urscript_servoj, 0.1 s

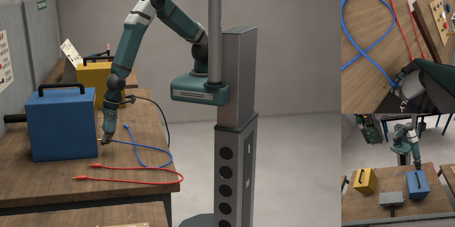R joints -63 41 113 7 -66, 305 428 908, 50 -22 -84, -42 78 -46, 11, tips 13 35 123, 20 60 125, 4 61 125. Torso joints 728. Base. Camera -631 1585 1507, 46 -83 -32, -88 -47 -3
servoj([-1.1008, 0.7216, 1.9678, 0.1153, -1.1438])
rq_move(226)
set_thumb([0.013, 0.035, 0.123])
set_index([0.020, 0.060, 0.125])
set_middle([0.004, 0.061, 0.125])
set_torso([0.728])
set_base([0.000, 0.000, 0.0000])

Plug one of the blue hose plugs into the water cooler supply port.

servoj([-1.0958, 0.7256, 1.9546, 0.1235, -1.1483])
rq_move(255)
set_thumb([0.015, 0.060, 0.112])
set_index([0.020, 0.043, 0.118])
set_middle([0.004, 0.051, 0.120])
set_base([0.000, 0.000, 0.0003])
